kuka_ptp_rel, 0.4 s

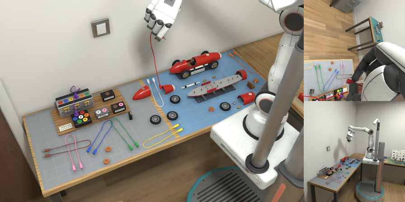R joints -21 -4 90 -112 -104 98, 449 280 530, 35 14 -93, -60 79 -11, 0, tips 25 52 155, 27 78 157, 9 64 89, -14 61 79, -31 60 72. Torso joints 579. Base. Camera -426 862 1269, 58 -37 -73, -54 -84 -1

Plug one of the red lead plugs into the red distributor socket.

PTP_REL {A1 -8.74, A2 7.58, A3 -7.62, A4 0.34, A5 0.36, A6 -0.89}
